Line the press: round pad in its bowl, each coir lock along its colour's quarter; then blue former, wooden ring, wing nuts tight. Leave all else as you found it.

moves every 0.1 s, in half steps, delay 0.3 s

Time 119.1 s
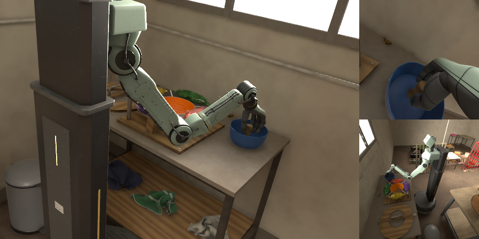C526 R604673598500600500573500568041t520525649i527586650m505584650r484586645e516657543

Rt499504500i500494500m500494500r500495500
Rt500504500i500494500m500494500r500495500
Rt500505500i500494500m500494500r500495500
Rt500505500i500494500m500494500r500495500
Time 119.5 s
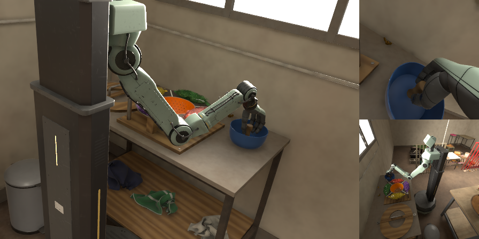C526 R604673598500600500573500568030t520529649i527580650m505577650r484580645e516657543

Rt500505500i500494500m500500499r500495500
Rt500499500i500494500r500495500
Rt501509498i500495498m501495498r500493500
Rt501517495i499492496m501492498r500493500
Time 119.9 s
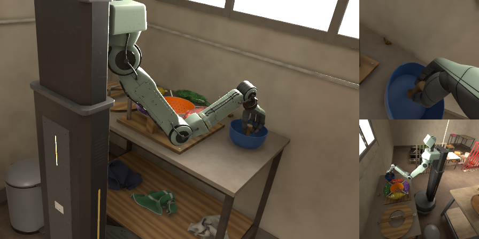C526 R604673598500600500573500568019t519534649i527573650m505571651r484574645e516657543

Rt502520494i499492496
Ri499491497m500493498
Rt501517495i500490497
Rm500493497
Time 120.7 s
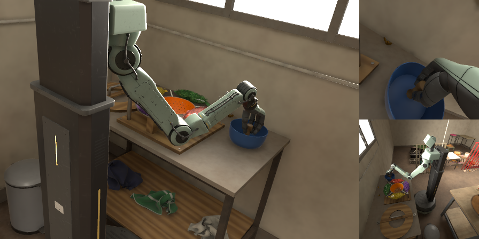C526 R604673598500600500573500568015t520537648i528571650m505570650r484565645e516657543

R500462500t501517495i499489496m501492497e500462500
R498454499t501519495i499488496e502458501
R500446500t501522493i499486495m501491496e504454501
R500448500t501523493m501490496e504454501
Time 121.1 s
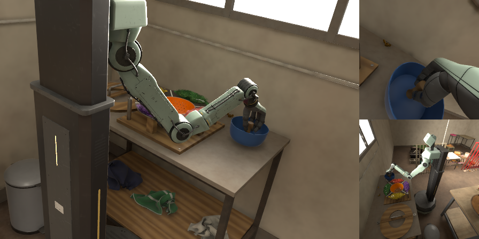C526 R604669598500600500573500568014t520537648i528571650m505570650r484565645e516654543

R500452500t501522493m501490495e502456501
R500454500e502458501
R500456500e502460501
R500460500e500462500
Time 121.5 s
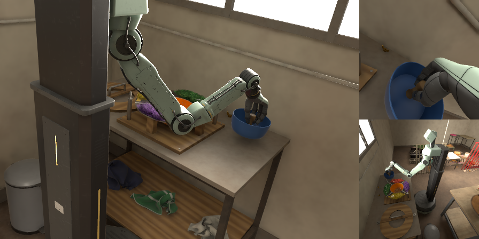C526 R604658598500600500573500568014t520538648i527571650m505570651r484565645e516645543

R498462499e500462500
R497460500e500460500
R500460500e500460500
R500458500e500460500
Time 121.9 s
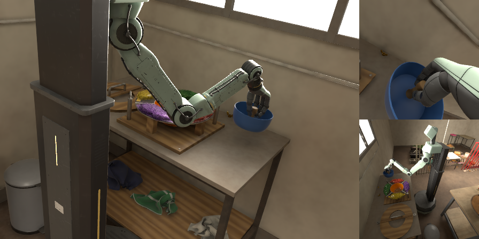C526 R604649598500600500573500568014t520538648i527571650m506570650r484565645e517636543

R500458500e500460500
R500456500e500458500
R498458499e500458500
R498458499e500458500
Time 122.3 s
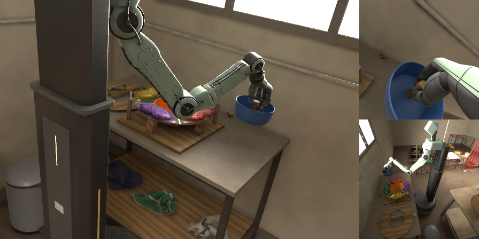C526 R604640598500600500573500568014t520538648i527571650m506570650r484565645e517627543

R500458500m500489495e500458500
R500456500e502458501
R500458500e500460500
R500462500e500460500
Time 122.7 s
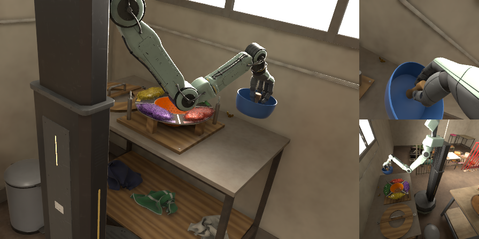C526 R604631598500600500573500568014t520538648i527571650m506570650r484565645e516618543

R499468502e497462498
R497476500e496470499
R498486499
hold
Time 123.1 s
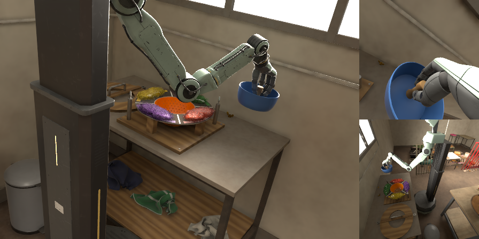C526 R604623598500600500573500568013t520538648i527571650m505570650r484565645e516609543

R500498500
hold
hold
R494496501500498500500
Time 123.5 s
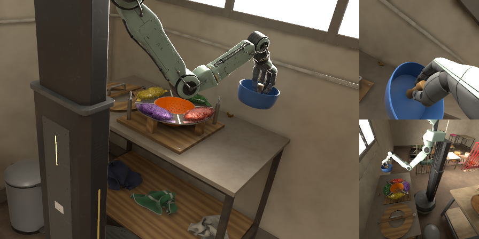C526 R603621598500600500573500568013t520538648i527571650m505570650r484565645e516605543

R470496507500492500500
R440494513500486500500t501521493m501488494
R419492519500482500500
R408490524500478500500
R405494524499476502500
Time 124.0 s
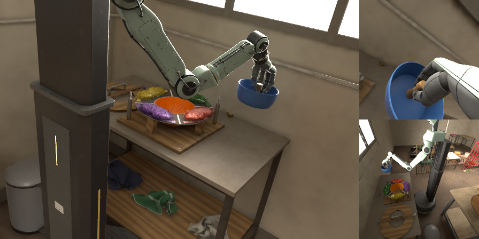C526 R601621599500600500571500570013t520538648i527571650m505570650r484565645e515606543

R406496523499478502500
R405496521500478503500
R403496523500476503500
R405498524499476502500
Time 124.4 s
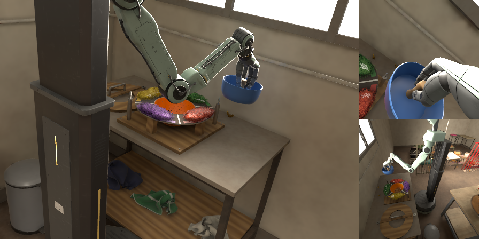C526 R582619603501600500559500580013t520538648i527571650m504570650r484565645e506611543

R405500524499476502500
R405504524500476503500
R405508524502476501500
R406514523502478501500t500520494
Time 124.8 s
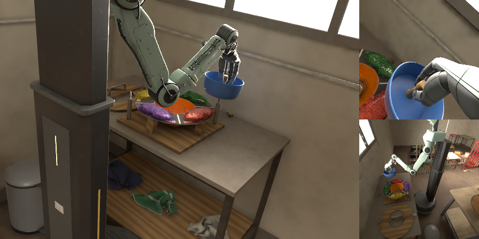C526 R561619609501600500545500589013t520538648i527571650m504569650r484565645e496616543

R406518523499478502500
R406522523499476502500
R409524522500476503500
R410524521500478503500
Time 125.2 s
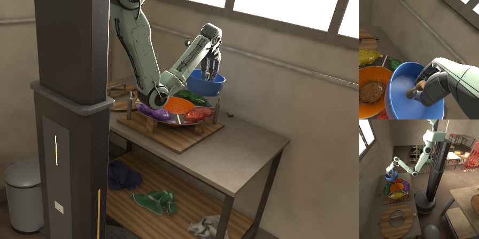C526 R540621614501600500528499596013t520538648i527571650m504569650r484565645e486620541

R416526520502478501500
R442534514500484500500
R470542507
R490528503500498503500
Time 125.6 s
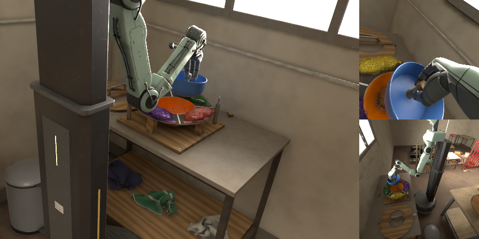C526 R520627619500600500511500599013t520538648i527571650m504569650r484565645e477623538

R498508499
hold
R500498500
R500502500m502487493
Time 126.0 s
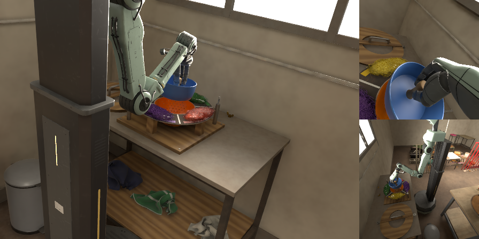C526 R511634621500600500503500600013t519538648i527571650m504569650r484565645e471624534

R500526500
R502550501
R502558501
R500562500
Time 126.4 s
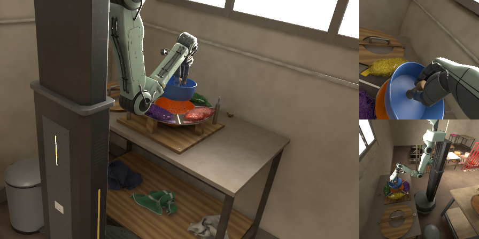C526 R511635621500600500503500600013t520538648i527571650m505569650r484565645e471624534

R500568500
R500572500
R500564500
R500550497
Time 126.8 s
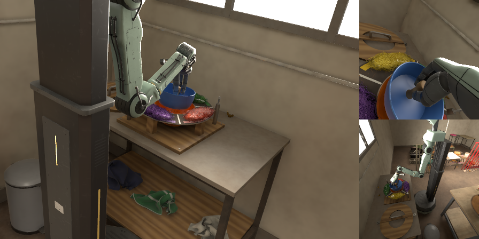C526 R511647622499600500503500600013t520538648i527570650m506569650r484565645e468625530

R498534499
R500520500501500498500t500516496i499490497m500490496
R500508500t500505499i500497499m500497499
Rt500500499i500501500m500501500
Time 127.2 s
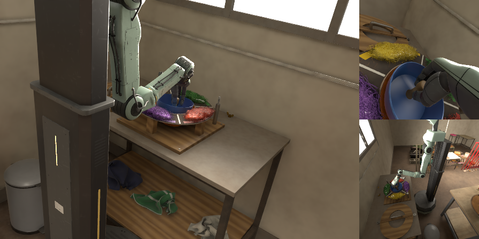C526 R511662621499600499503501600013t520538648i527570650m506569650r484565645e465626526

Rt500500499i500501500r500501500
Rt500500499i500501500m500502500r500502500
Ri500501500
Rt500498500i500504500m500504500r500504500
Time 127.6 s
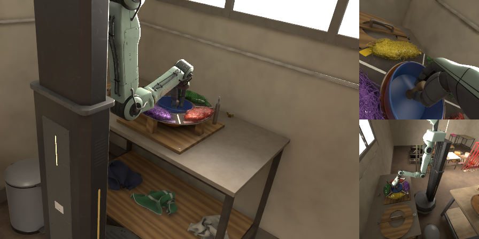C526 R511664622500600500503500600015t519536648i527571650m505570650r484565645e464626525

Rt500493501i500509500m500509500r500509500
Rt500489501i500511500m500512500r500510499
Rt500488501i500512500m500513500r500514500
Rt500489500i500512500m500512500r500517500
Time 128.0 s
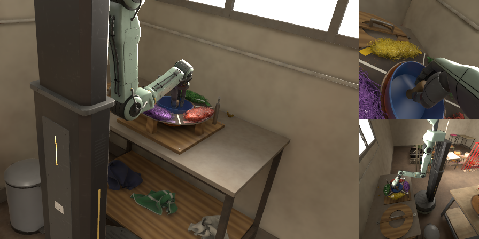C526 R511664621500600500503500600020t519535648i527574650m505573650r484568645e464626525

Rm500509500
R500500500t500497500m500505500r500509500
Rt500501500
Rt500501500
